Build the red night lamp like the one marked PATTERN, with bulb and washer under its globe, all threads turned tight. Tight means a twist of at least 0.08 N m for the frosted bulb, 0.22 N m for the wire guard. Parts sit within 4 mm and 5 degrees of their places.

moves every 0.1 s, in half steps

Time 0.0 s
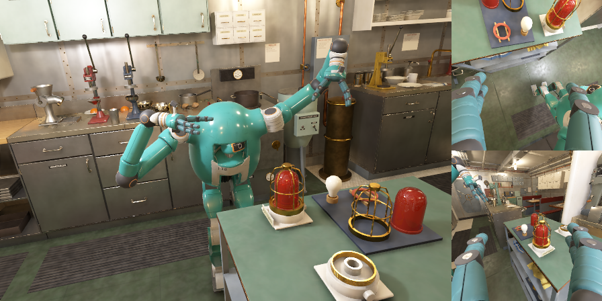C522 R470579514595506471471498404126t500425646i512574647m488574647e379641533 L606573558478590462402481511126t500575645i512426647m488426647e617571635

hold
R500494502 L500494500
R500480502e493478507 L500480502e499482506
R499462504498500500500e492460515 L499464504498500500500e497462512
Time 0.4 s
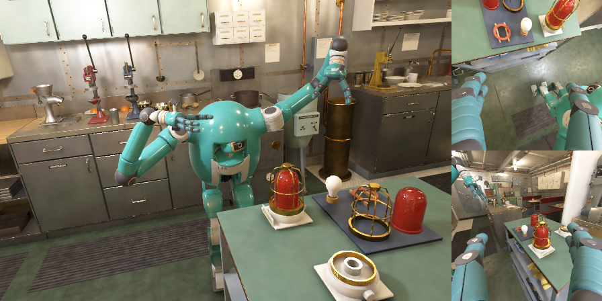C522 R470575514596506471471498404126t500425646i512574647m488574647e379639533 L606570558478590461402481511126t500575645i512426647m488426647e617570634

R499448504e492446517 L499450506e498448514
R499442504498500500500e492440515 L499442504498500498500e501446506
R500440504e494440515 L500442504e502446504
R500448502e496448519 L498448502e501448508
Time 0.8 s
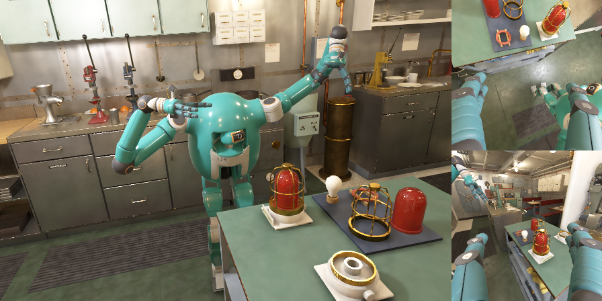C522 R470563515596505471471496404126t500425646i512574647m488574647e377626536 L606558560479589460402482511126t500575645i512426647m488426647e617559636

R500454502500500498500e499454522 L498454502498500500500e501448512
R498458502e497456525 L500456500e503450510
R500460500e497456525 L500460500500500500500e505452505
R501466496e499458526 L501466496502500500500e506456503
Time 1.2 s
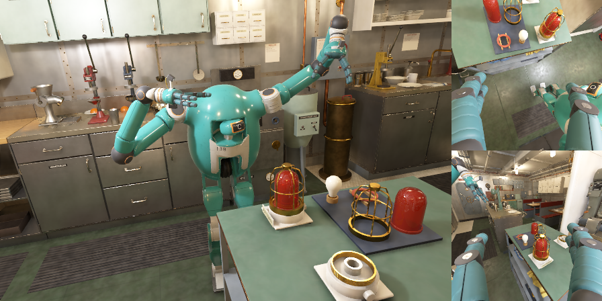C522 R470553516596505471471496404126t500425646i512574647m488574647e377615541 L606548560479589460402482511126t500575645i512426647m488426647e617548638

R501480492502500502500e500468534 L501478492502500502500e506460503
R501500490504500501500e498484532 L503496488504500501500e506472501
R501508492504500501500 L503506490
R501510494
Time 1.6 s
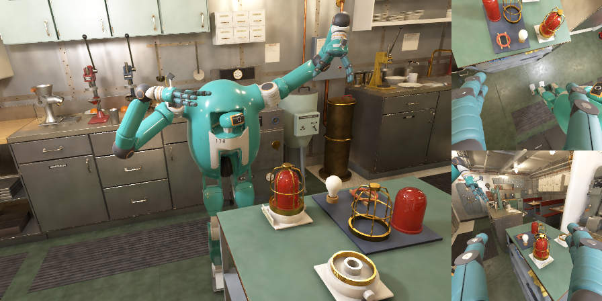C522 R470553514596506471472498404126t500425646i512574647m488574647e377612547 L606547558478590462402481511126t500575645i512426647m488426647e619542638

L500498500
L499494504
hold
hold
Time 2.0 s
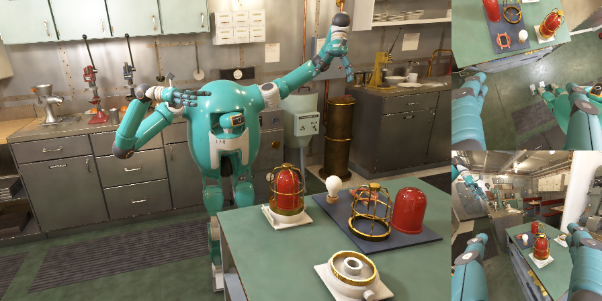C522 R470553514596506471471498404126t500425646i512574647m488574647e376612546 L606547558478590462402481511126t500575645i512426647m488426647e619542638

hold
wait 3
R500500498t500501500i500499500m500499500
R503502492502502502500t500510500i500490500m500490500
R507510479505502505500t500512500i500488500m500488500
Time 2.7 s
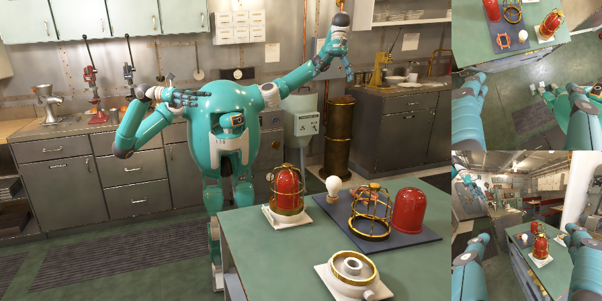C522 R471553513595507471471499404125t500428646i512570647m488570647e376611546 L606547558478590462402481511126t500575645i512426647m488426647e619542638

R510516465507502509500t500511499i500489499m500489499
R514524448512504515500t500508499i500490499m500490499
R514530438514506518500t500506500i500489500m500489500
R514534432517508520500t500506500i500488500m500488500
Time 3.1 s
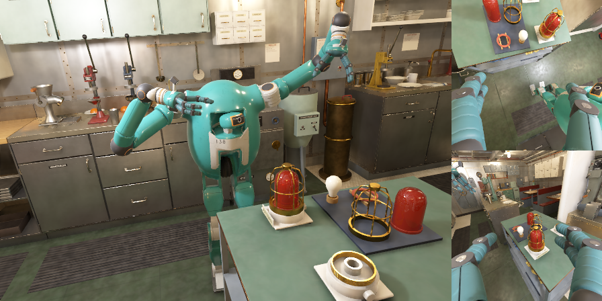C522 R473559503593519470468504405097t500441645i512555646m488555646e377606542 L606547558478590462402481511126t500575645i512426647m488426647e619542638

R511538428519508522500t500506500i500488500m500488500
R505540429519510524500t500507500i500488500m500488500
R498542432519512526500t500508500i500488500m500488500
R490542435522516528500t500509500i500488500m500488500
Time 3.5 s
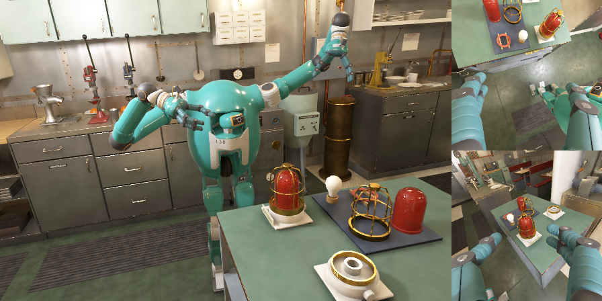C522 R474569486585542468459512409071t500451646i512539647m488539647e380598536 L606547558478590462402481511126t500575645i512426647m488426647e619542638

R482544438524518529500t500509500i500489500m500489500
R469544445522520532500t500509500i500495500m500495500
R458544455522522534500t500509500i500495500m500495500
R445540466522524534500t500512500i500497500m500497500
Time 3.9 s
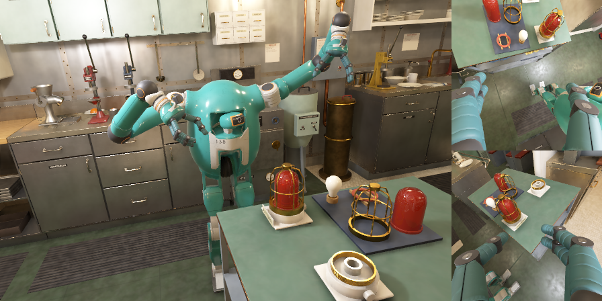C522 R468578475570563466445516418054t500460646i512531647m488531647e382588532 L606547558478590462402481511126t500575645i512426647m488426647e619542638

R439536479520524534500t500503500i500496500m500496500
R431530492518524532500t500511498i500490498m500490498
R428524503516524530500t500502500i500499500m500499500
R425518511512524529500t500511498i500495499m500495499
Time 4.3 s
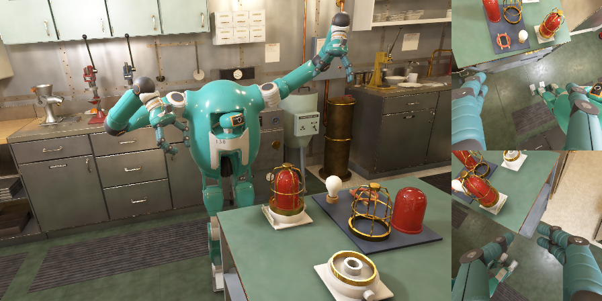C522 R451586473544583465427511433038t500470645i512525646m488525646e379580533 L606547558478590462402481511126t500575645i512426647m488426647e619542638

R424514519509522527500t500500501i500505501m500505501
R423510526509522525500
R425506531509520523500t500496501
R426502535507518523500i500502500m500502500
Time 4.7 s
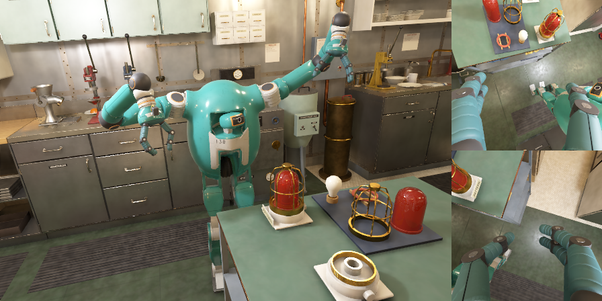C522 R434588479523591466416500445041t500471646i512529647m488529647e373574539 L606547558478590462402481511126t500575645i512426647m488426647e619542638

R428500537505518522500
R428500541504518520500e462460551
R429498543504516518500e464456555
R431494543504516518500
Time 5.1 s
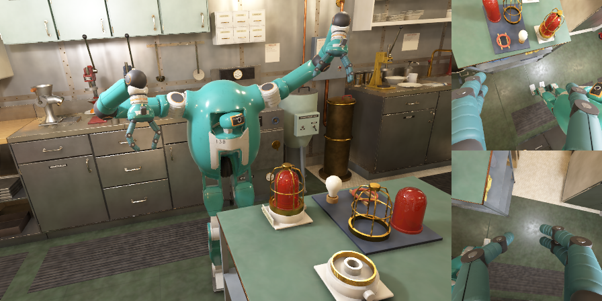C522 R418588488505594466411489456042t500470646i512529647m488529647e365567550 L606547558478590461402481511126t500575645i512426647m488426647e619542638

R437494542504514516500
R448496537502512514500
R459496529501508510500
R474496517501506506500
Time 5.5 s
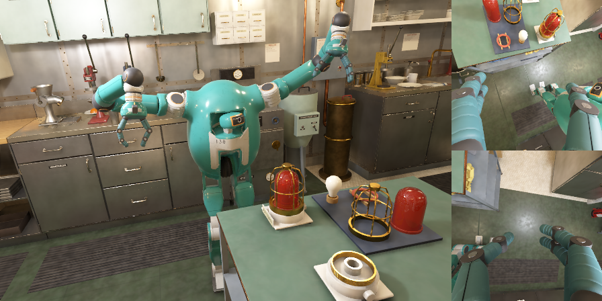C522 R408587495494594468409482463042t500470646i512529647m488529647e360560560 L606547558478590461402481511126t500575645i512426647m488426647e619542638

R487498508
R496500502
hold
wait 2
B501500504
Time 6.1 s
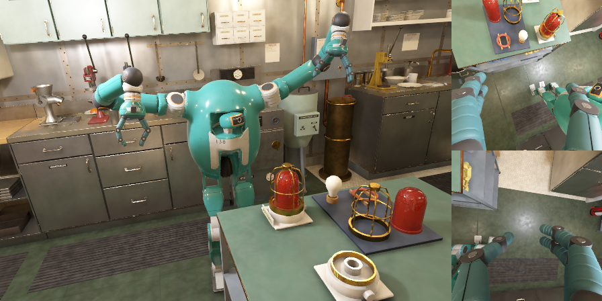C522 R407587496493594468409481464042t500470646i512529647m488529647e359559562 L606547558478590462402481511126t500575645i512426647m488426647e619542638

B503500510
B505499518
B508499526
B510499534
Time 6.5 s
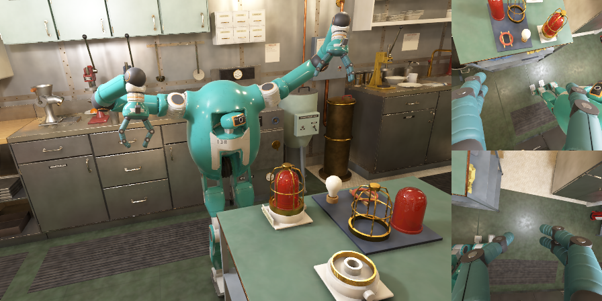C522 R413587490495594467411481459042t500470646i512529647m488529647e362559554 L609547562480590460402481506126t500575645i512426647m488426647e617542642

B512499541
B513499547
B515499553
B517499559
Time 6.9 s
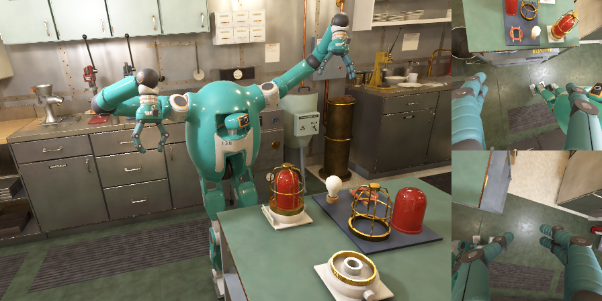C522 R428587477499594467416481449042t500470646i512529647m488529647e372559531 L615547571485590458402481494126t500575645i512426647m488426647e613542654

B519499565
B520499570
B521499573
B522499577
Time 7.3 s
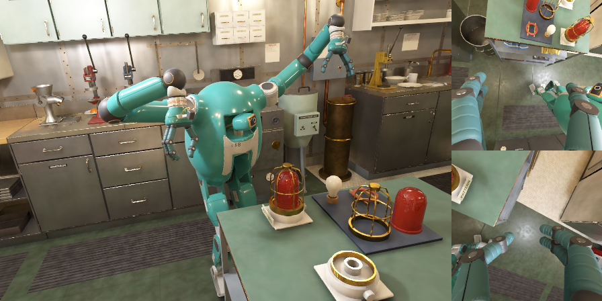C522 R458587460505594467427481434042t500470646i512529647m488529647e393559501 L622547589494590456405481475126t500575645i512426647m488426647e604542670

B523499580
B524499582
B524499584
B524499584
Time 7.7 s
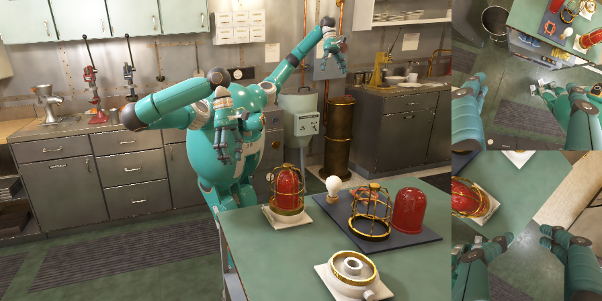C522 R503587446514594470448481417042t500470646i512529647m488529647e426559471 L626547615506590456415481450126t500575645i512426647m488426647e588542687

B524499585
B524499584
B524499583
B523498580
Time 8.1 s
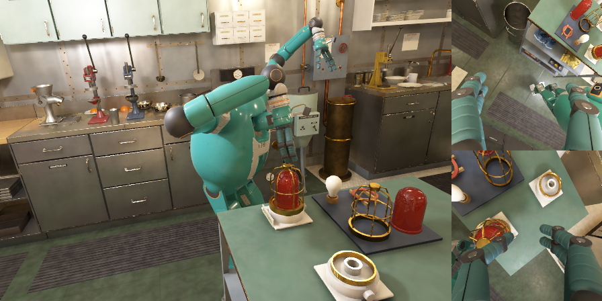C522 R546587445521594475471481406042t500470646i512529647m488529647e465559450 L623547639516590459430481431126t500575645i512426647m488426647e569542699

B522498578
B522499575
B521499571
B519499566
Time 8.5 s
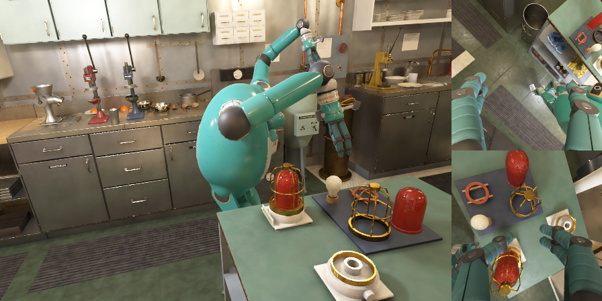C522 R584587453526594480492481402042t500470646i512529647m488529647e504559440 L616547660525590464448481417126t500575645i512426647m488426647e549542706

B517499561
B516499555
B514499549
B512499543
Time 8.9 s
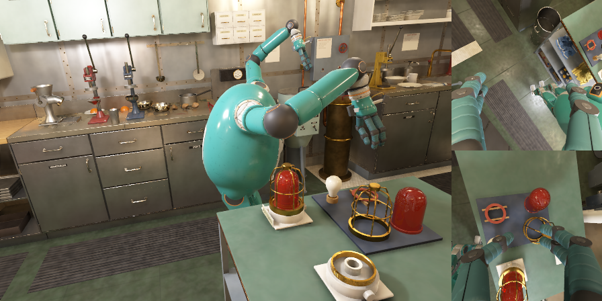C522 R611587465529594484509481402042t500470646i512529647m488529647e534559438 L607547674531590468462481409126t500575645i512426647m488426647e534542708

B510499536
B508499528
B506499521
B504500513
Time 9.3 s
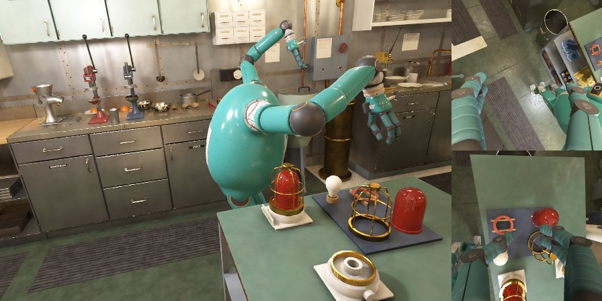C522 R623587472530594487517481403042t500470646i512529647m488529647e550559439 L602547680533590471470481407126t500575645i512426647m488426647e526542708

B502500506
hold
hold
hold
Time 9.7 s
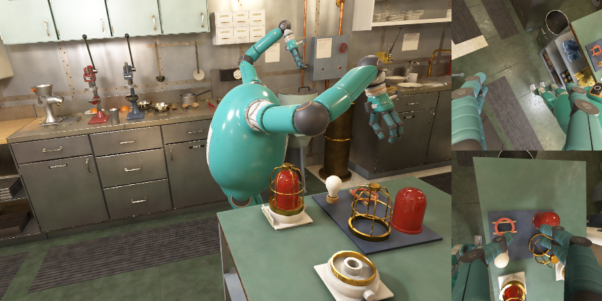C522 R626587474531594487519481404042t500470646i512529647m488529647e552559440 L601547682534590472472481406126t500575645i512426647m488426647e525542708

hold
hold
R500504500
R500514500500500502500
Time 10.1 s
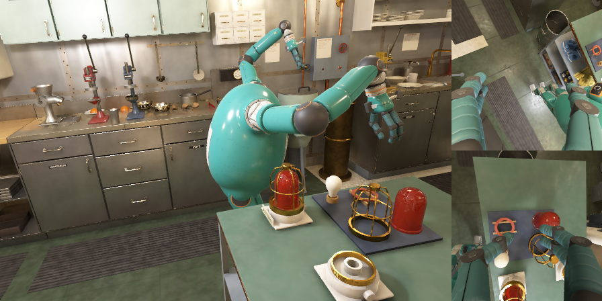C522 R626587474531594488519481404042t500470646i512529647m488529647e552559439 L601547682534590472472481406126t500575645i512426647m488426647e525542708

R500534502503500506500
R500554504505500509500
R500580504506500513500
R501600506506498517500
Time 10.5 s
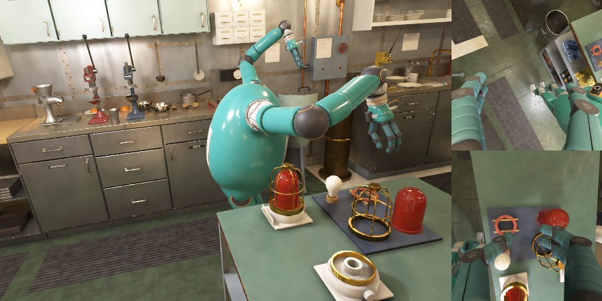C522 R626599475524597490520485403042t500470646i512529647m488529647e552562439 L601547682534590472472481406126t500575645i512426647m488426647e525542708

R499612506508498519500
R499614506509500521500
R501612506508500519500
R501606506506498517500
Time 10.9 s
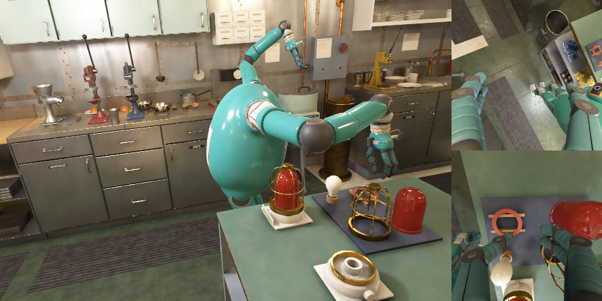C522 R625623476509599496522494403042t500470646i512529647m488529647e557572439 L601547682534590472472481406126t500575645i512426647m488426647e525542708

R500588504506498515500
R499568504505500511500
R500542504503500506500
R500520502500500504500
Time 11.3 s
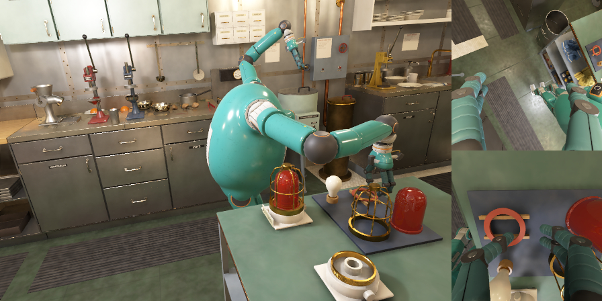C522 R625638477501600500523500403042t500470646i512529647m488529647e560581440 L601547681534590472472481406126t500575645i512426647m488426647e525542708

R500506500
R500502500
hold
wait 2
R498502500t500509500i500492500m500492500
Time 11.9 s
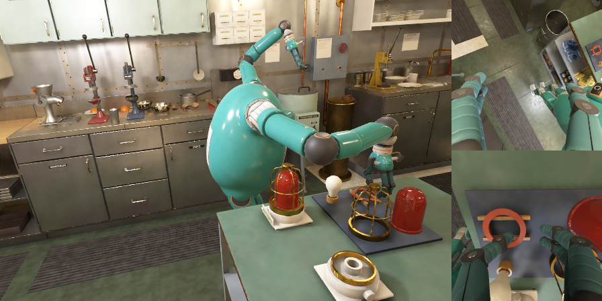C522 R625639477500600500523500403042t500470646i512529647m488529647e560582440 L601547682534590472472481406126t500575645i512426647m488426647e525542708

R496504502t500503500i500498500m500498500
R495512505500502500500t500511497i500491498m500491498
R495522507500504498500t500505500i500495500m500495500
R493532507500506498500
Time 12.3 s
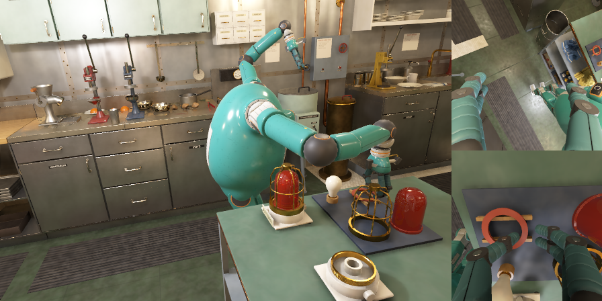C522 R624643478501600500521500402024t500480645i512521646m488521646e560582440 L601547682534590472472481406126t500575645i512426647m488426647e525542708

R493534507t500502501i500497501m500497501
R497530504500504500500t500505498i500496499m500496499
R498524502t500515494i500488496m500488496
R498516500t500503499i500497499m500497499
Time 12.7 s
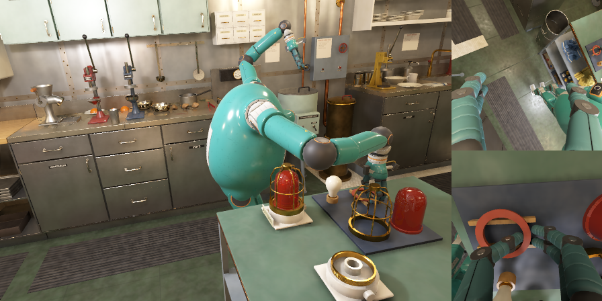C522 R623649479500600500519500402008t500489642i512513644m488513644e559585440 L601547682534590472472481406126t500575645i512426647m488426647e525542708

R500508500t500507498i500494498m500494498
Rt500491504i500505503m500505503
Rt500492503i500504502m500504502
R500500500t500492503i500505502m500505502
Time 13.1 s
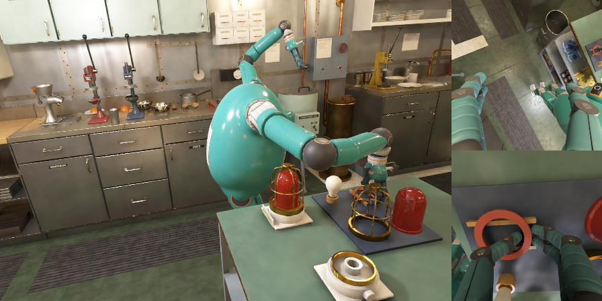C522 R623649479500600500519500402017t500482645i512516646m488516646e559586440 L601547682534590472472481406126t500575645i512426647m488426647e525542708

Rt500498501i500502501m500502501
Ri500501500m500501500
hold
Rt500505500i500495500m500495500
Rt500506500
Rt500506500i500495500m500495500
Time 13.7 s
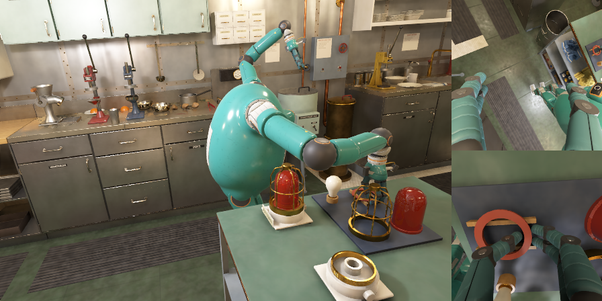C522 R623649479500600500519500402013t500485646i512515647m488515647e559586440 L601547682534590472472481406126t500575645i512426647m488426647e525542708

Rt500506500i500494500m500494500
Rt500506500i500494500m500494500
Rt500501500i500494500m500494500
Rt500505497i500497498m500497498
